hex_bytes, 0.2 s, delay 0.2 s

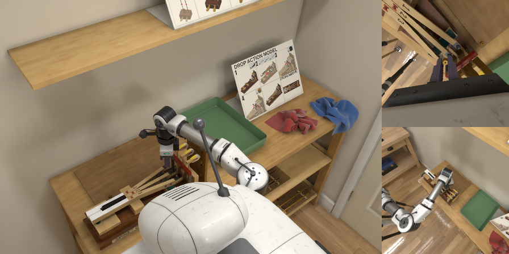R -78 1054 930, 0 100 0, -5 0 100, 12. Base. Camera 2093, 1 68 73, 100 -1 0

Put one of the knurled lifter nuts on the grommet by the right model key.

7AD7B98967FF7FE7A8ED6800800800
